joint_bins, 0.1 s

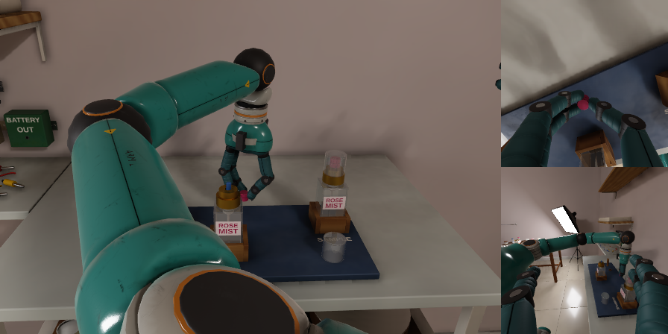R joints 79 38 13 106 117 -86 66, 456 -84 322, -14 99 -7, 99 14 2, 126, tips 0 -75 146, 12 74 147, -12 74 147. L joints 112 65 -67 71 -91 98 -75, 635 296 60, 2 5 -100, -28 -96 -5, 7, tips 0 13 145, 12 -9 146, -12 -12 147. Torso joints 332. Base. Camera -45 196 430, 90 12 -42, 14 -99 2

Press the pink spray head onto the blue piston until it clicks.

128 128 128 128 128 128 128 255 128 128 128 128 128 128 128 128 128 131 135 131 139 133 135 135 0 128 128 128 128 128 128 128 128 128 128 128 128 128
